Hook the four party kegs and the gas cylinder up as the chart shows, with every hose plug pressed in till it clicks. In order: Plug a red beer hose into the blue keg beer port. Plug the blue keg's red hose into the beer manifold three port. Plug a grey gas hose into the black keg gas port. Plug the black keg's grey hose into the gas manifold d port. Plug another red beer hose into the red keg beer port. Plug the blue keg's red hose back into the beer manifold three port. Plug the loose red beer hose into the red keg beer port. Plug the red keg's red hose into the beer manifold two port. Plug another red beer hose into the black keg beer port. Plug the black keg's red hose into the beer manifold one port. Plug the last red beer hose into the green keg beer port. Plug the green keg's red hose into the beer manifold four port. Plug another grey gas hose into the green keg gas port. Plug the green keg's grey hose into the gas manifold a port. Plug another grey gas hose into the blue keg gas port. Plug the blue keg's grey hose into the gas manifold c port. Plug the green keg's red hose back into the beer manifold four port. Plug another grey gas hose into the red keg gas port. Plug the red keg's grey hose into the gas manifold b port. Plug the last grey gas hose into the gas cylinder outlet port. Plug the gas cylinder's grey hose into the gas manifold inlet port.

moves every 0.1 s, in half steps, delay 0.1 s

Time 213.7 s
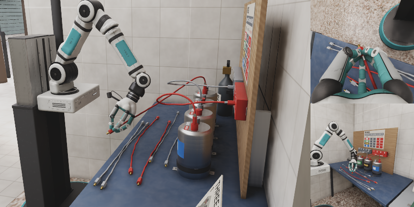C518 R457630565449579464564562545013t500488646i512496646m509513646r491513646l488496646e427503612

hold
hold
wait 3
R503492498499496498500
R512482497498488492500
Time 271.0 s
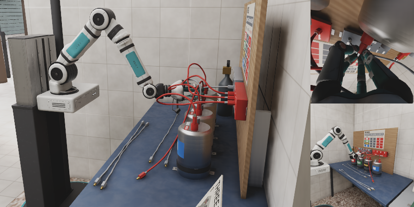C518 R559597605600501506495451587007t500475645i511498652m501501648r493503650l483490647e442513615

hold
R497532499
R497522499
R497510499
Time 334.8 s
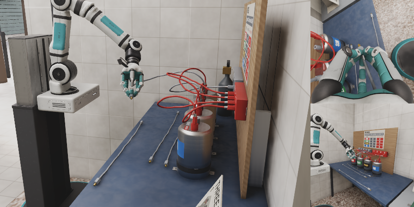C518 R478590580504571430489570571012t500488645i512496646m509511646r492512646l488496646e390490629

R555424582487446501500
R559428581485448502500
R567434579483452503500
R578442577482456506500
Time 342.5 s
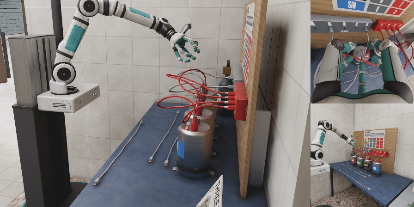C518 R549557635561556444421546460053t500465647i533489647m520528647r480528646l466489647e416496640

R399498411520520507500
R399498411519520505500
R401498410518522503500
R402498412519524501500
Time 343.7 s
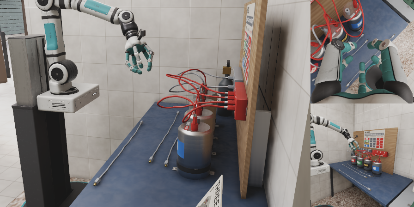C518 R487565576529581450417548530053t500465647i533489647m520528647r480528646l467489647e373491632

R442564402520538502500
R447568401521538504500
R453574400523538503500
R456576401522538501500
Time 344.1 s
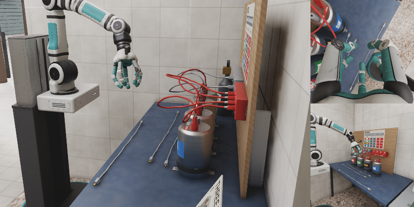C518 R474579555514590458429539559053t500465647i533489647m520528647r480528646l467489647e382490631

R457578402521538500500
R455578403520536498500
R455580403519534496500
R456580405518534494500
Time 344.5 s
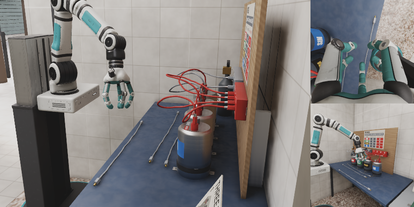C518 R464596534504596471450527582053t500465647i533489647m520528647r480528646l467489647e397492617

R458584409518532494500
R459588415515532494500
R464598426515530494500
R468604438515524494500
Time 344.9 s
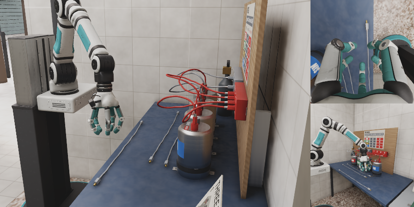C518 R455615515503599485473516595053t500465647i533489647m520528647r480528646l467489647e406499596

R479604457514518496500
R490596478512514497500
R494568494510508497500
R496538500506504499500
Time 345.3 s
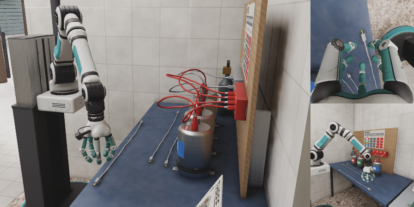C518 R450638505504600496489504599053t500465647i533489647m520528647r480528646l467489647e411512578

R499516503
hold
hold
hold
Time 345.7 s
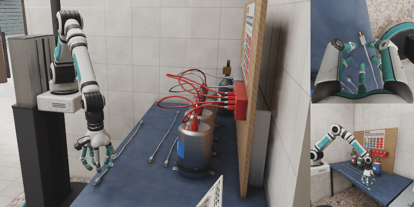C518 R450644505504600499490501600053t500465647i533489647m520528647r480528646l467489647e412515574

hold
hold
R498496504
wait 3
R499524503
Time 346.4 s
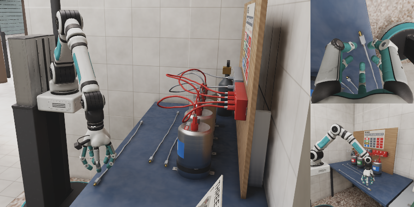C518 R450644505504600499490501600053t500465647i533489647m520528647r480528646l467489647e412515575

R500550504
R500554504
R499544503t500502500i498501500m499499500r501499500l503501500
R498532501t500505500i494502500m497496500r503496500l506502500
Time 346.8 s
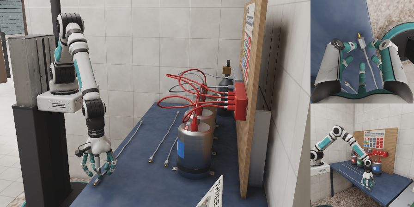C518 R450652505504600499490501600053t500465647i533489647m520528647r480528646l467489647e414519571

R498522501t500505500
R499510503t500505500i494502499m497496500r503496500l506502499
R499502503t500505500i494502499m497496500r503496500l506502499
Rt500505500m497496500r503496500l506502500
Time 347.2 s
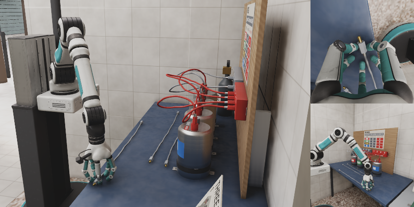C518 R450658505504600499490501600044t500470647i528491647m518524647r482525646l472491647e415522569

Rt500505500i500499500m497496500r503496500
Rt500506500m497496500r503496500l505502500
Rt500506499i501498500m497496500r503496500l505502499
Rt500507499m497496500r503496500l506502500
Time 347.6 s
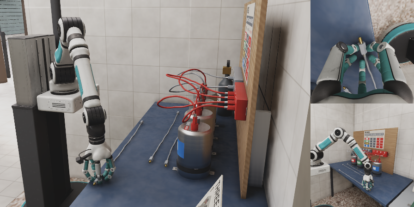C518 R450658505504600499490502600034t500474647i527493646m514520647r485520647l478493647e415522569

Rt500507499m497496500r503496500
Rt500507499m497496500r503496500l505501500
Rt500507499m497495500r503496500l506502500
Rt500508499m497495500r503496500
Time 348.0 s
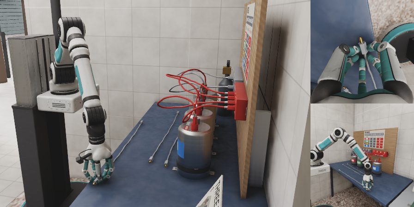C518 R450658505504600499490501600025t500479648i528493647m512517647r489516647l484495647e415522569

Rt500508499m496495500r504495500l505502500
R498502501t500509498m499499499r505495499l506502499
Rt500510498r505494499l506502500
Rt500510498r506494499l507502502
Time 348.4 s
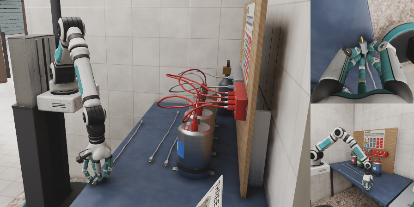C518 R450657506504600499490501600019t500483649i529493647m511515648r490512648l489497647e415521569

Rt500510498r505494499l507502502
Rt500510498r506492501l508503499
Rt500512497r506490499
Rt500513497r506490497
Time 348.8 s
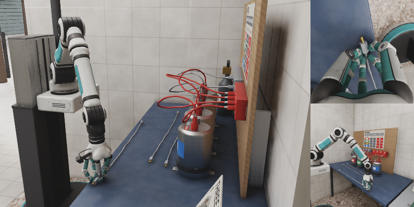C518 R451657505505600499490502600016t500487650i530493647m514518648r494510650l494498650e415521569

Rt500514495i494499498m494494496l507503496
R496504505t500518490i485502495m488486492r511482490l517506491
R496498505t500523485i478504490m484480486r516475483l525508484
R498482504t500525484i476505489m482478484r518472481l528509482
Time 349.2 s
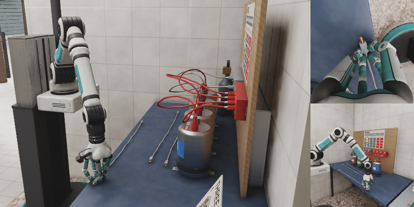C518 R451657505505600499490502600013t500489651i529493647m514517648r496509652l494498650e415521569

R498464501
R498444501
R497436502
R499448503
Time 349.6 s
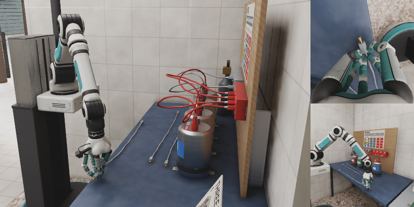C518 R450650505505600499490502600011t500489651i527493646m514515648r499508651l498499648e414518572

R499472503
R498488501
hold
hold
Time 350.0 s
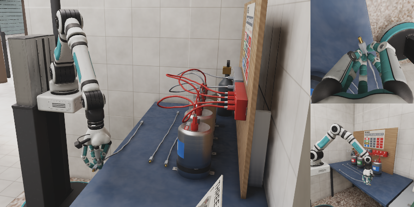C518 R450643506504600499490502600011t500489651i527493646m514515648r499508651l498499648e412514575

hold
hold
hold
hold
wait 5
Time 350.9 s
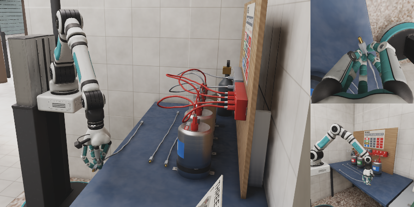C518 R450643506504600499490501600011t500489651i527493646m514515648r499508651l498499648e412514575

hold
hold
hold
hold
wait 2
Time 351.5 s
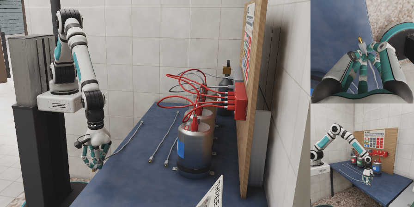C518 R450643505504600499490501600011t500489651i527493646m514515648r499508651l498499648e412514575

hold
hold
hold
hold
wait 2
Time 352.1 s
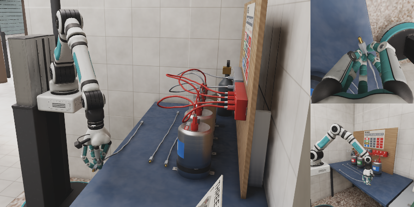C518 R450643505504600499490501600011t500489651i527493646m514515648r499508651l499499648e412514575

hold
hold
hold
hold
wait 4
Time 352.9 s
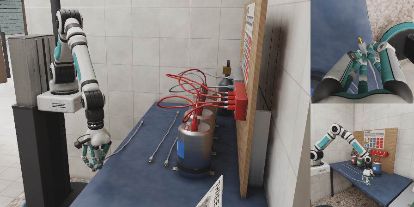C518 R450643505504600499490501600011t500489651i527493646m514515648r499508651l499499648e412514575

hold
hold
hold
hold
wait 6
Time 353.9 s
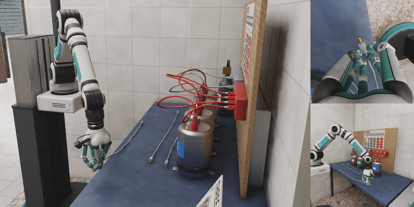C518 R450643505504600499490501600011t500489651i527493646m514515648r499508651l499499648e412514575

hold
hold
hold
hold
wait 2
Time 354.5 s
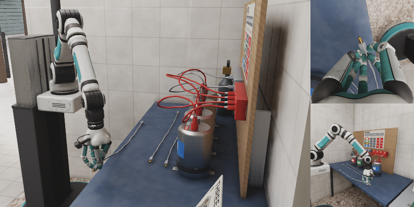C518 R450643505504600499490501600011t500489651i527493646m514515648r499508651l499499648e412514575

hold
hold
hold
hold
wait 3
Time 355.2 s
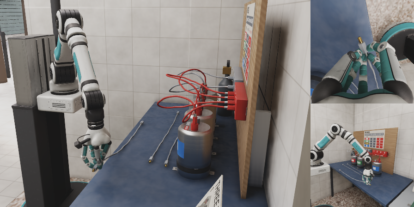C518 R450643505504600499490501600011t500489651i527493646m514515648r499508651l499499648e412514575

hold
hold
hold
hold
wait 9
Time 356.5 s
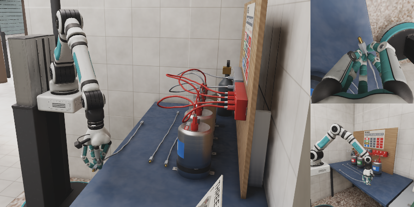C518 R450643505504600499490501600011t500489651i527493646m514515648r499508651l499499648e412514575

hold
hold
hold
hold
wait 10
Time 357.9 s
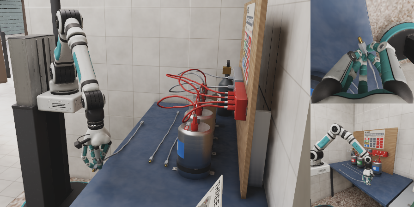C518 R450643505504600499490501600011t500489651i527493646m514515648r499508651l500499648e412514575

hold
hold
hold
hold
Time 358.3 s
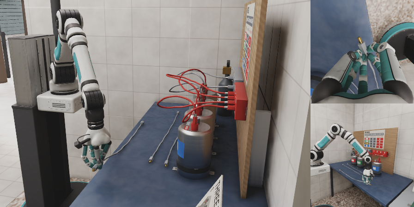C518 R450643505504600499490501600011t500489651i526495646m514515648r499508651l500499648e412514575

hold
hold
hold
hold
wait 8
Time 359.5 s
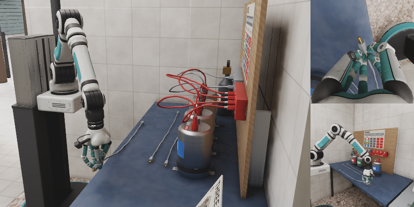C518 R450643505504600499490501600011t500489651i526495646m514515648r499508651l500499648e412514575

hold
hold
hold
hold
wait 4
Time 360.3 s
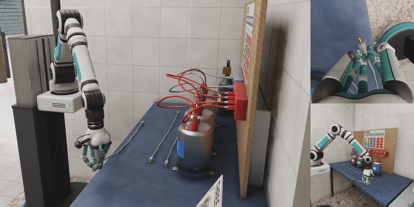C518 R450643505504600499490501600011t500489651i526495646m514515648r499508651l500499648e412514575

hold
hold
hold
hold
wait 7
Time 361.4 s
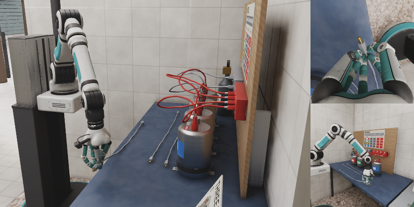C518 R450643505504600499490501600011t500489651i526495646m514515648r499508651l500499647e412514575

hold
hold
hold
hold
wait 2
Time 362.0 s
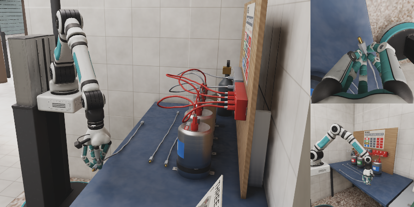C518 R450643505504600499490501600011t500489650i526495646m514515648r499508651l500499647e412514575

hold
hold
hold
hold
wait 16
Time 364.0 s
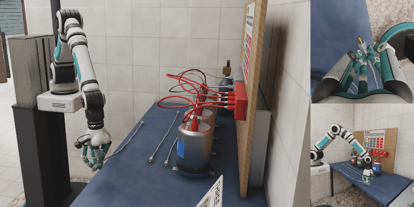C518 R450643505504600499490501600011t500489650i526495646m514515648r499508651l500500647e412514575

hold
hold
hold
hold
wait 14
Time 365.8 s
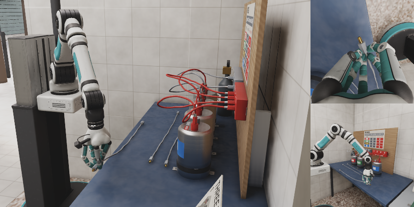C518 R450643505504600499490501600011t500489650i526494646m514515648r499509651l500500647e412514575

hold
hold
hold
hold
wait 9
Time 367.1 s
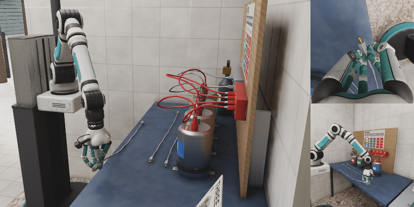C518 R450643505504600499490501600011t500489650i526494646m515515648r499509651l500500647e412514575

hold
hold
hold
hold
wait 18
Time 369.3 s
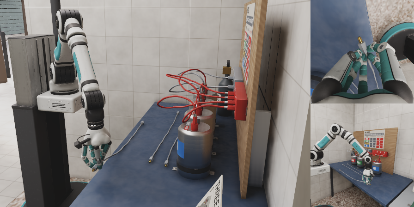C518 R450643505504600499490501600011t500489650i526494646m515515648r499509651l500500647e412514575

hold
hold
hold
hold
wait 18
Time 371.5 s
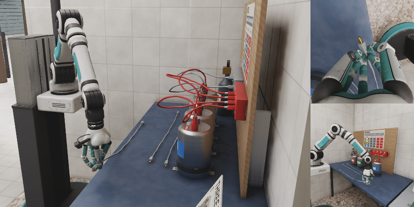C518 R450643505504600499490501600011t500489650i526494646m515515648r499509651l500500647e412514575

hold
hold
hold
hold
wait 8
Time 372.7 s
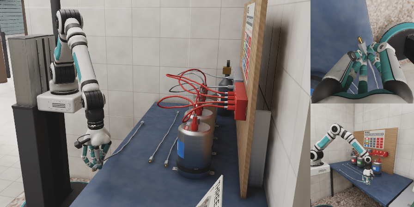C518 R450643505504600499490501600011t500489650i526494646m515515648r499509651l501500647e412514575

hold
hold
hold
hold
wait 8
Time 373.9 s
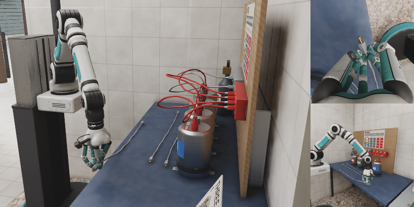C518 R450643505504600499490501600011t500489650i526494646m515515648r499509651l501500647e412514575

hold
hold
hold
hold
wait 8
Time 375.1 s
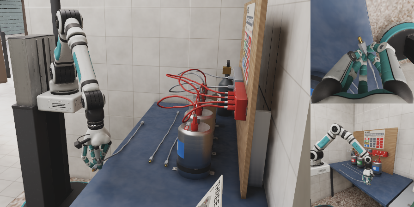C518 R450643505504600499490501600011t500489650i526494646m515515648r499509651l501500647e412514575

hold
hold
hold
hold
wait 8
